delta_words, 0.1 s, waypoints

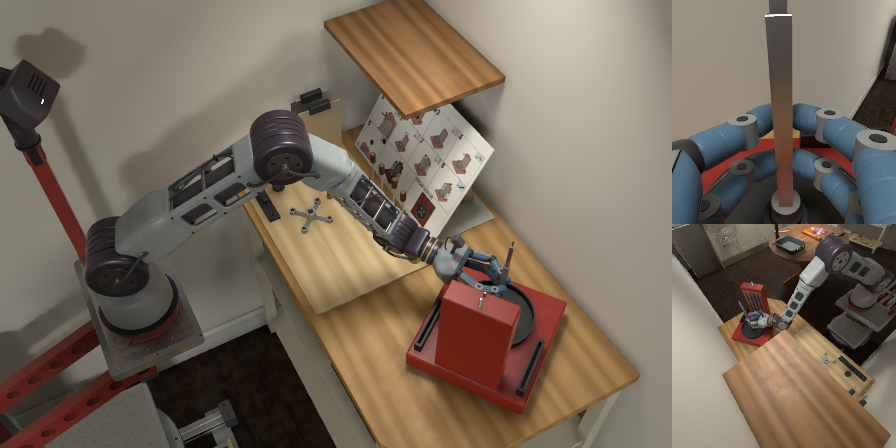R 287 1260 865, 85 20 -48, -49 -1 -87, 6, tips 18 -11 145, 18 10 146, -18 11 146, -18 -11 146. Base. Camera 1421, -4 77 64, 100 5 0

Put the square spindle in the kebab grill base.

R right 0 tipaway 0 open 1t500499500i500501500m500501500r500500501 B500500500
